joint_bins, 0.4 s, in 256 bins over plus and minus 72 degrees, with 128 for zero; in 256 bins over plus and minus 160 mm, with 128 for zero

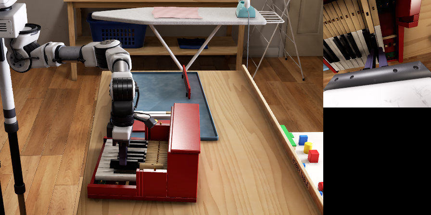R joints 20 99 92 67 81 92 98, 612 -514 88, 0 0 -100, -9 -100 0, 10. Torso joints 600. Base. Camera 654 -1842 843, 5 91 -40, 100 -5 1

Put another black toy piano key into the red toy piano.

128 128 128 126 128 128 129 14 128 128 128 128
